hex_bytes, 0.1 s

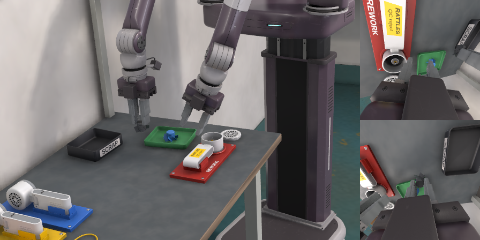R -158 652 1533, 1 100 -1, -89 2 45, 22. L -17 668 1504, -37 91 18, -81 -41 41, 40. Base. Camera 750, -3 40 92, 100 7 0

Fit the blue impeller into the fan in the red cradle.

850925808800800800FFF77690785592A7F17E4930800800800
